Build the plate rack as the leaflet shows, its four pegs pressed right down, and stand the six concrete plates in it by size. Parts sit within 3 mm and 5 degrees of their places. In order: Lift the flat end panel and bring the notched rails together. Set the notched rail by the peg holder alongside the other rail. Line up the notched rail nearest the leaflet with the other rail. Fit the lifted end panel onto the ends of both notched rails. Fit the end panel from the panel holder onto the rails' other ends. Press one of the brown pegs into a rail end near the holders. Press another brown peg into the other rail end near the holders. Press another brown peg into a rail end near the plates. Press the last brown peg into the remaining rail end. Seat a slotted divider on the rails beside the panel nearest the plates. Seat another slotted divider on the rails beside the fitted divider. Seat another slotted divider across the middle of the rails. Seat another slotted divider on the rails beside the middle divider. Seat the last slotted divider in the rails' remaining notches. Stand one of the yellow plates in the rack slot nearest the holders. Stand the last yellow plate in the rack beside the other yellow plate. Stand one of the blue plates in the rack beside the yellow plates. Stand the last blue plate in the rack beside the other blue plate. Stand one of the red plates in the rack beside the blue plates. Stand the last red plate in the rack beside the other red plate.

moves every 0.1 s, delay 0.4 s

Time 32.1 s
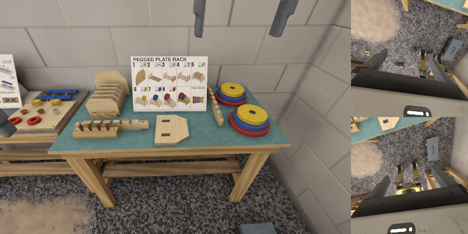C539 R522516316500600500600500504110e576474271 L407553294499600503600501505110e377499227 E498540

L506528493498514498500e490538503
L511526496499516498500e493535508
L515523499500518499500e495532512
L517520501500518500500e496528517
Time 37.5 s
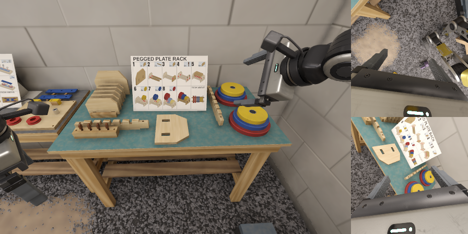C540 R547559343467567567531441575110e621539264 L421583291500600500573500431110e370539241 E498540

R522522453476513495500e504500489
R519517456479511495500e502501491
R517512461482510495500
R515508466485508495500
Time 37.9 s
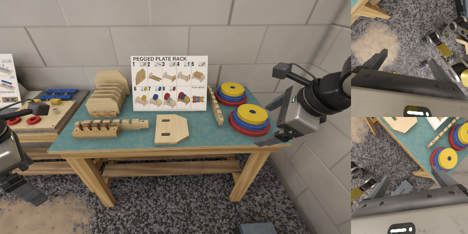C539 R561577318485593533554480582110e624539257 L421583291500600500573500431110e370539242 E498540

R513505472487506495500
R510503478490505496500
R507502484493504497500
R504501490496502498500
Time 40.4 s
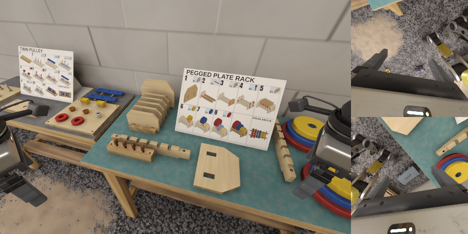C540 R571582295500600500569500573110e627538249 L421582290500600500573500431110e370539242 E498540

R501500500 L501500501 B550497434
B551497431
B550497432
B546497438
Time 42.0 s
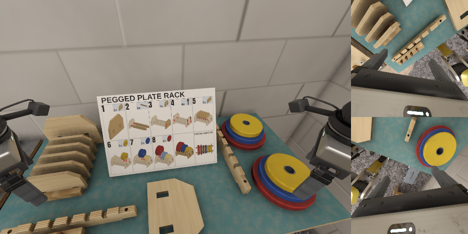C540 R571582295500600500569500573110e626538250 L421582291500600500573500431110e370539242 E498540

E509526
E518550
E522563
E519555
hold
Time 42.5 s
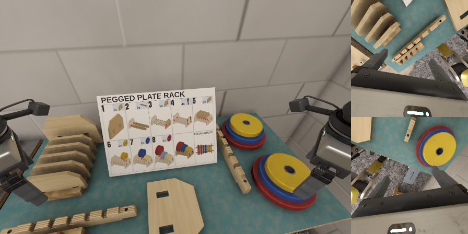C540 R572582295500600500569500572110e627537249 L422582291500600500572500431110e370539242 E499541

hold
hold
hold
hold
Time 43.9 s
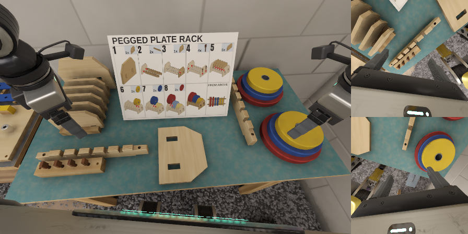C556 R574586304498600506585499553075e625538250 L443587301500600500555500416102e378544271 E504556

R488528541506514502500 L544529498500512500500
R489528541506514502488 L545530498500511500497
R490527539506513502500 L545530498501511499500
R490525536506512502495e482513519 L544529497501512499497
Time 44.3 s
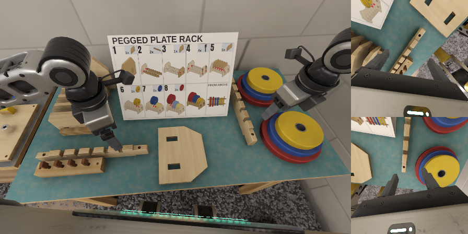C556 R569597320497599513593498536050e619548261 L460598300500600500541500409097e393557284 E504556

R492519528505510502500 L543528497500512500500
R495513520504507501500 L540527498500510500500
R498507510 L532522499500508499500
R499502504501501500500 L522515499500506499500
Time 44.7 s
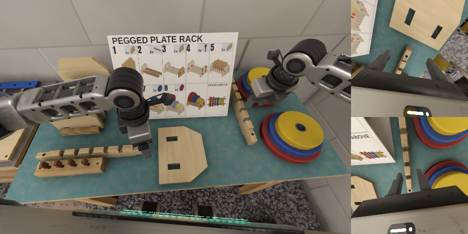C556 R564609337497598521599499516032e611555270 L480612299500600500524500403091e411568291 E504556

L512507499
R500499500 L504502500
hold
hold
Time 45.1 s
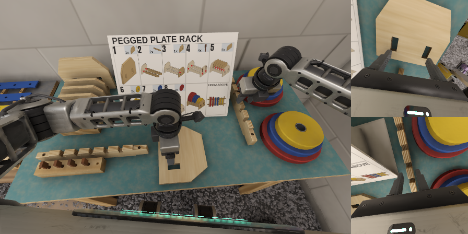C556 R562614344498597526600500508032e607557273 L495622298500600500510500400091e425573294 E504556

hold
R501514500 L499509500500501500500e499499500
R501527500 L499518500
R500530500 L500519500
R500524500 L500516500
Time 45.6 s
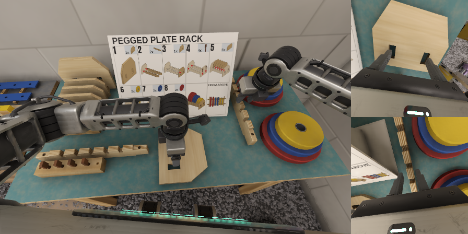C556 R562614344498597526600500508032e608557273 L497623298500600500509500400091e426573294 E504556

R500514500 L500510500
hold
hold
R500500500500500500468 L500499500501500500460
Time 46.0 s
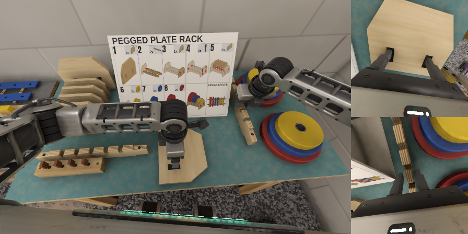C556 R562625344498597526600500508032e605562272 L497630298500600500508500400091e425575293 E504556

R500500500 L500499500501500500460
L500500500500500500460
L500500500500500500490
L500500500500500500490
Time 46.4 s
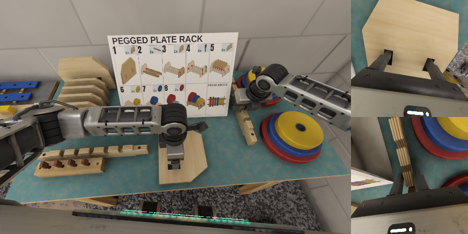C556 R563627344498597526600500508028e605562272 L497632298500600500508500400087e425575292 E504556

L500500500500500500490
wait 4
R503487496500498500500 L498486501500500499500
R507473490500496500500 L494472501500500496500
R513463482500492500500 L487460501501499491500
R518461474500488500500 L480455502501499487500
R521459471500487500500 L474455503501500485500
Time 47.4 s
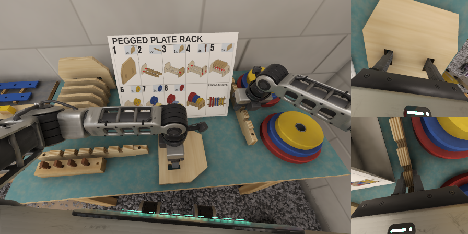C556 R563627344498597526600500508018e606561272 L497631298500600500508500400081e425574293 E504556

R521459470500486500500 L470457503501500484500
R521459470499486500500 L467460504501500484500
R520459470499487500500 L465462504501500484500
R518460470500486500500 L464464504501500485500
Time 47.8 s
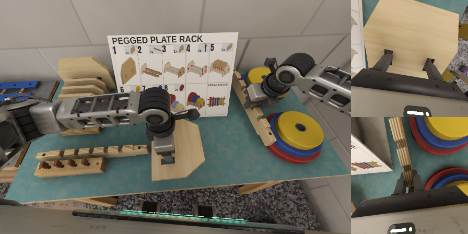C556 R569611335494597526598500522018e617552262 L490614299515599502509501400081e408567290 E504556

R514460470500484501500 L462464504501500485500
R499465473500483501500 L462464504501500484500
R481473477500482500500 L462464504501499484500
R463484485500483500500 L463466504500499486500
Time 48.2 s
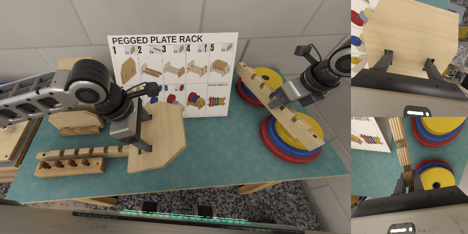C556 R579591320489597523590500544018e626540248 L473594301541591504508500400081e384553274 E504556

R451494492500484500500 L465468504501500487500
R446500496500485500500e487516540 L473474504501500489500
R445501496500486500500e483513544 L482482502500500492500
R445501497500487501500 L491490501500500495500
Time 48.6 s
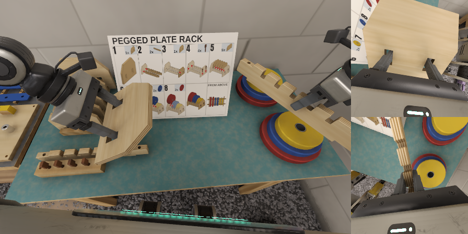C556 R572579311483596520575500566018e627536245 L457579302561579505509500400081e370533251 E504556

R445503497500487501500
R446506498500486501500
R447510499500486500500
R449518500500486500500
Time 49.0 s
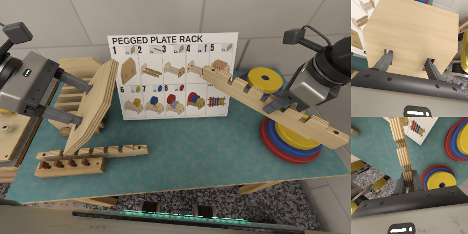C556 R551579309480597516561500579018e619542263 L448570303570571506509500400081e369522241 E504556

R453525501500485501500
R458532502500485501500
R461536504501486501500
R463539505501487501500
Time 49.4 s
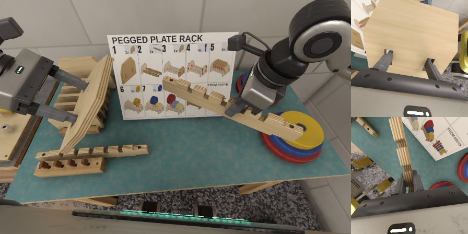C556 R527583308477597511543500590018e604550281 L448570303570571506509500400081e369522241 E504556

R464540505500487501500
R465540505500487501500
R466540505501487501500
R468538505501487500500
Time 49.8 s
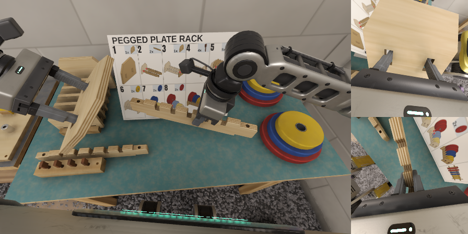C556 R506600309475597505520500598018e589558288 L448570303570571506509500400081e369522241 E504556

R471535504500489500500
R481528503500493501500
R491520502500496501500
R498510502
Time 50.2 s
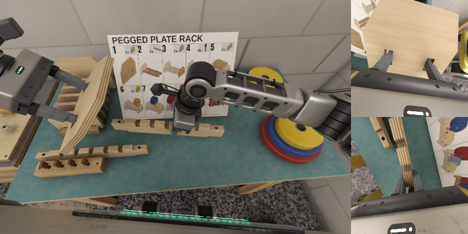C556 R491617311474597499499500600018e574566291 L448570303570571506509500400081e369522241 E504556

R500504501500500500514
R501501500
hold
hold
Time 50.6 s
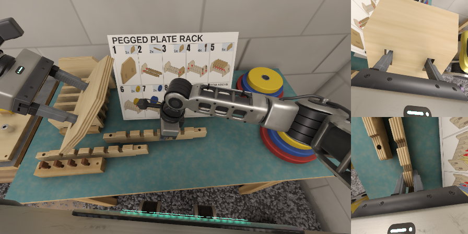C556 R485626312474597497491500600018e568569291 L448570303570571506509500400081e369522241 E504556

hold
hold
hold
hold
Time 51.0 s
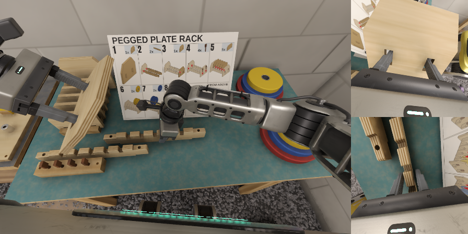C556 R486626312474597497492501600032e568569291 L448570303570571506509500400081e369522241 E504556

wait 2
R500487500
R500473500501499501500
R502467500503496502500e509484507
R506467500505491503503
R511471500509483506500
R516475499513476508500
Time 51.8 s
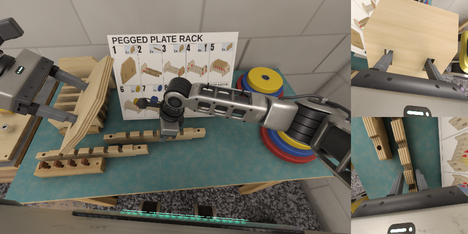C556 R486621312474596498491500600032e569567292 L448570303570571506509500400081e369522241 E504556

R518477499515473509500
R517477498515472509500 L502500500
R517476498515473509500 L510507501
R517476498515473509503 L521514501
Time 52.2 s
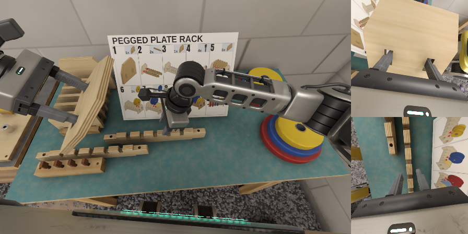C556 R491607312464593504464481591035e579561292 L448570303571571506509500400081e369522241 E504556

R517477498514472509500 L531521502
R517477498515472510500 L536525503
R517476497515473510500 L538526503
R518476496515473509500 L539525503e513536531
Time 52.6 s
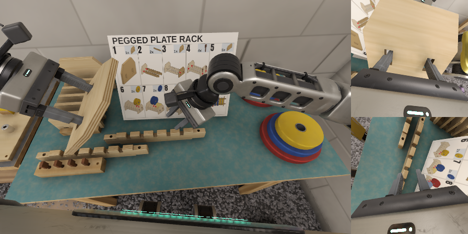C556 R498597311450587507438459567038e594556286 L453573304570571506509499400081e369526245 E504556

R517478497514474508500 L539525503e517534531
R515481497512477508503 L538526504501500500500
R511485497510482507500 L536525503
R508490498507487504500 L533523502
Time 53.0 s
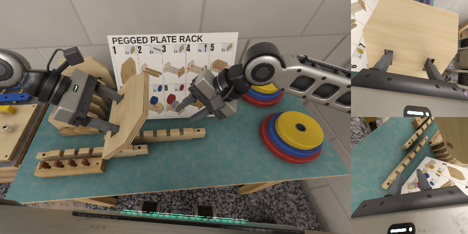C556 R506587310436577502426438526038e606552278 L469585305571571506509499400081e373542258 E504556

R504495499504493502500 L526518502
L518513502
L509507501
R500500500
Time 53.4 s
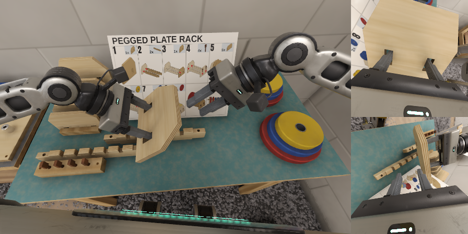C556 R511580309430571494429429494041e610550274 L487597307570571506509500400081e383557270 E504556

hold
hold
hold
R488507500499500500500
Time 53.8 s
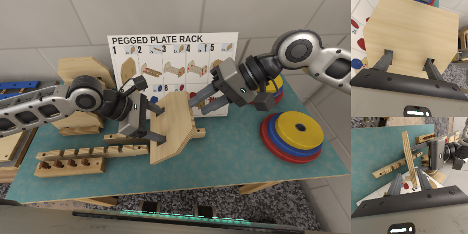C556 R511580309429570494430429493041e611551273 L490600307570571506509500400081e387561273 E504556

R476515500
R470523499 L500499500
R471527498
R475525497
R481519498e487508508
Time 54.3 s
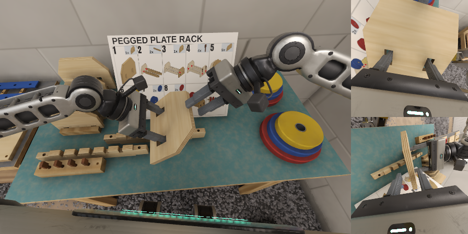C556 R506583309429570493430429494041e607553276 L490600307570571507509500400081e387561272 E504556

R490510499
hold
hold
R500500499500500499460
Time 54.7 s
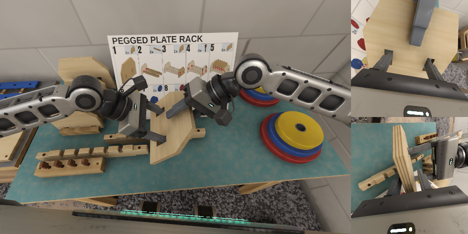C556 R495593308429570493430429494041e599559281 L490600307570571507509500400081e387561273 E504556

hold
R500500500500500500500
hold
hold
hold
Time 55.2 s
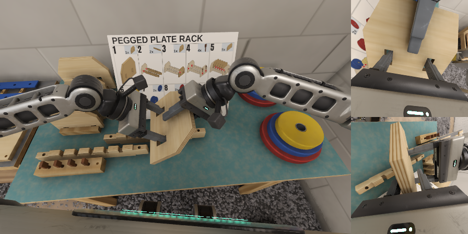C556 R494594308430571494429430494024e599559282 L490600307570571507509500400081e387561273 E504556

L500500500500500500510
L500500500500500500509
hold
hold
L495496499
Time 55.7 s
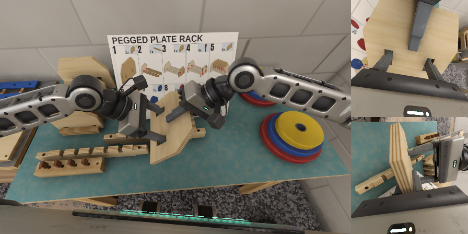C556 R494594308430571493429429494015e599559281 L491600307570571506509500400082e387561273 E504556

L488488498
L484483498
L484484499
R500499500 L488489499
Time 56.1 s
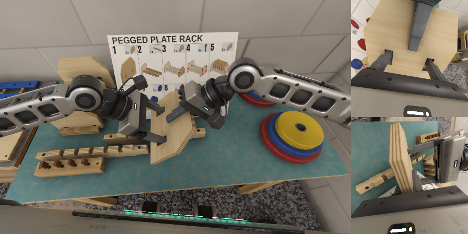C556 R494594308430571494429430494015e599559281 L490599307570571507509500400090e386560272 E504556

L495495499
hold
hold
hold
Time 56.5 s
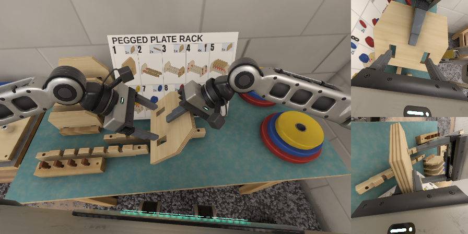C556 R494594308430571494429430494015e599559281 L483592306570571507509500400090e381554269 E504556

R515499501 L488505498500500504493
R530499502499502500500 L474509495499500510482
R536498503497508500500 L465512493499500514500
R533496504495513500500 L459514492499500516489
R524495503492517500500 L456516491498500517500
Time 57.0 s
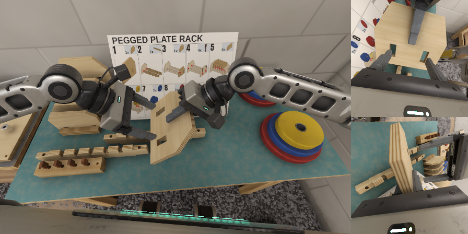C556 R495594308430571493429429494015e600558280 L483592306570571506509500400090e380553268 E504556

R514494502491520499500 L456515492498500517490
R509494502489525499500 L456515492499501517500
R508495503488530499500 L456515491499501517489
R508498503487533499500 L457514491498500517500
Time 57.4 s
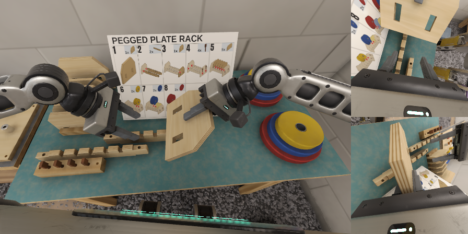C556 R510592309429571501430430512015e611555271 L464599303550586505509500400061e375546262 E504556

R508500502486533499500 L457513492498500517490
R508501502486533499500 L457513492498500517500
R509502501486533499500 L460512492499500516495
R509502501486533500500 L468509494499500512500
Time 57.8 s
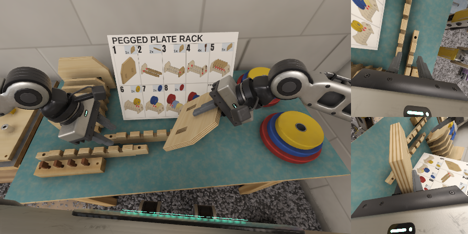C556 R514591311435574518443437553015e614553267 L445605299527596503508500400040e372540256 E504556

R509502501486533500500 L478506496499500509500
R509503500486533499500 L489504498
R508503500486533499500 L496502499
R509503499486533499500
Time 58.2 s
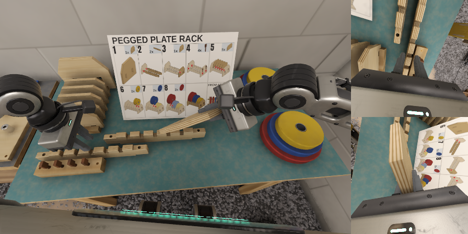C556 R518592311449580531478453585015e613555267 L428610296505600501508500400025e371537252 E504556

R509503499486533499500
R509503499486533499500
R509502498486533499500e486503513
R509502497487533499500e486503512
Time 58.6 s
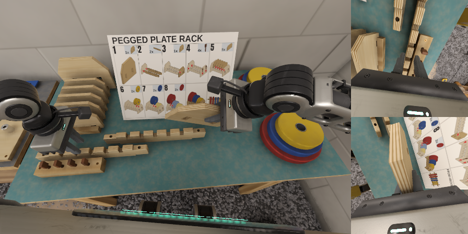C556 R522593311468588534523472593015e608558272 L425611295501600500508500400025e370536251 E504556

R509502497487533498500e486505511
R508502497486533499500e486503510
R507503497486533499500e493493511
R507506496487533499500e499486510
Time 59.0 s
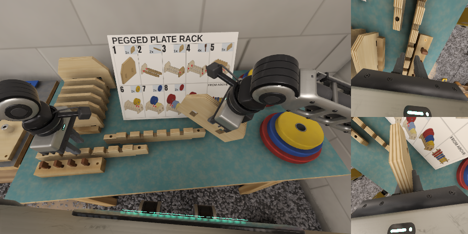C556 R526594311484595528562488578015e602561277 L425612295501600500508500400025e370536251 E504556

R507510496488531499500e500487507
R505523497491523499500e501496501
R503534498494514499500e500507496
R502531499497507500500e500510494
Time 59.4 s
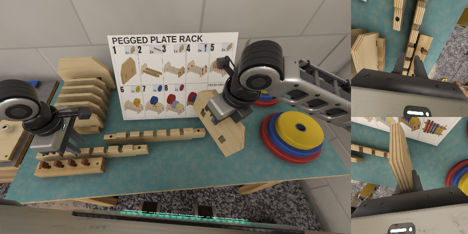C556 R530597309497599510594499533015e598559282 L425612295501600500508500400025e371536251 E504556

R500521499
R500510500 L500499500
R500503500
hold
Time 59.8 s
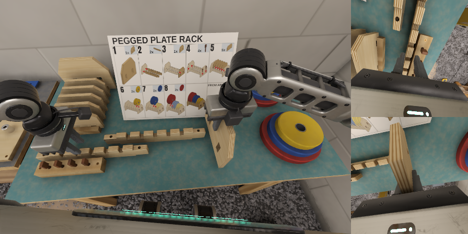C556 R531609308500600500600500509015e598560281 L425612295501600500508500400025e370536251 E504556

hold
L500513500500500501500
L500525499
L500526499
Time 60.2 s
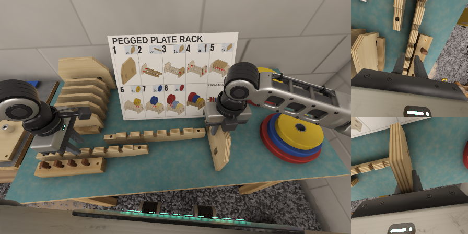C556 R531612308499600500600501509015e598561280 L425612295501600500508500400025e371536251 E504556

L500521500
L500513500
hold
hold
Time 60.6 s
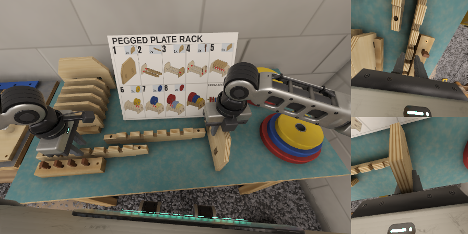C556 R531612308499600500600501509015e598561280 L425618295500600500508500400025e371540253 E504556

L500500500500500500475
hold
hold
hold
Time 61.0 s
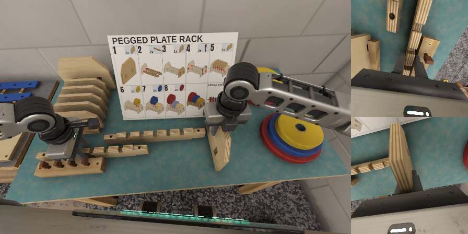C556 R531612308499600500600501509015e598561280 L425623295500600500508500400025e372542253 E504556

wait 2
L508493501
L518486502
L531484503e508513519
L541484503
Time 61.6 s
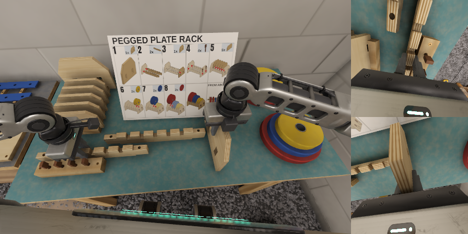C556 R531612308499600500600501509015e598561280 L425623295500600500508500400018e372542253 E504556

L545485504
L546486504500500500500
L546487504
L546488502
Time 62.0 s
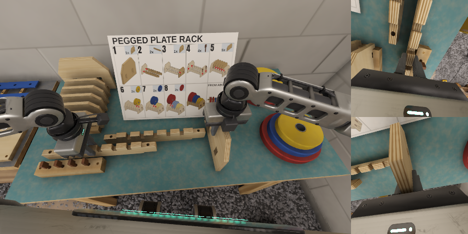C556 R531612308499600500600501509015e598561280 L437617296500600500508500400018e376548261 E504556

L547491498
L546495494
L541504488
L534511484
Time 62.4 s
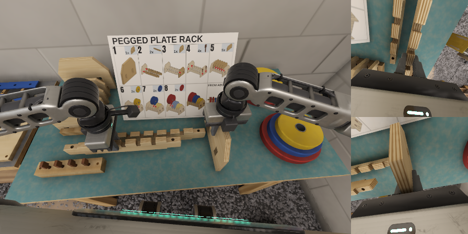C556 R531612308499600500600501509015e598561280 L457611297499600500509500400018e389560277 E504556

L522515487
L512515492
L505509496
L501503499500499500500
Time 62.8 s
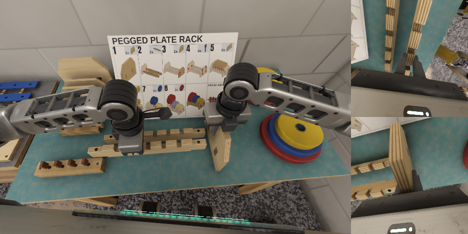C556 R531612308499600500600501509015e598561280 L477613292499600500508500400018e405569286 E504556

hold
hold
hold
L501499500
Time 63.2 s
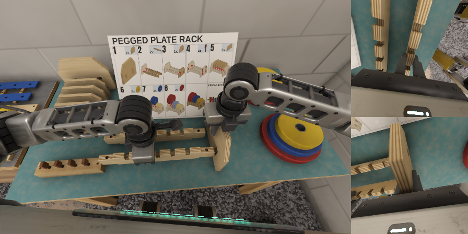C556 R531612308499600500600501509015e598561280 L478617291499600500509500400018e408572286 E504556

L503500500
L505500500
L506500500
L506500501
L506500501
L506499501
